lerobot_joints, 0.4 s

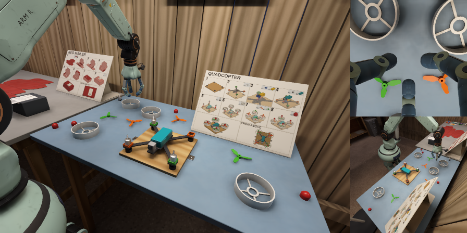R joints -8 31 84 2 47 133, 568 100 121, 12 7 -99, -58 -81 -13, 34, tips 0 -25 147, 22 13 146, -22 13 147. Torso joints 218. Base. Camera -109 -419 406, 83 33 -45, 40 -92 7
{"j1.pos": -8.5, "j2.pos": 31.2, "j3.pos": 84.2, "j4.pos": 2.3, "j5.pos": 47.0, "j6.pos": 132.7, "grip.pos": 24, "thumb_x.pos": 0.0, "thumb_y.pos": -24.9, "thumb_z.pos": 146.7, "index_x.pos": 21.8, "index_y.pos": 12.8, "index_z.pos": 146.3, "middle_x.pos": -21.9, "middle_y.pos": 12.7, "middle_z.pos": 146.6, "t1.pos": 218.4, "forward.pos": 0.0, "left.pos": 0.0, "turn_left.pos": 0.0}

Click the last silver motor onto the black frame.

{"j1.pos": -15.0, "j2.pos": 40.2, "j3.pos": 69.7, "j4.pos": 1.6, "j5.pos": 48.8, "j6.pos": 141.5, "grip.pos": 24, "thumb_x.pos": 0.0, "thumb_y.pos": -25.1, "thumb_z.pos": 146.1, "index_x.pos": 22.0, "index_y.pos": 13.1, "index_z.pos": 146.5, "middle_x.pos": -22.0, "middle_y.pos": 12.8, "middle_z.pos": 146.5, "t1.pos": 218.4, "forward.pos": -0.1, "left.pos": -0.2, "turn_left.pos": 0.0}
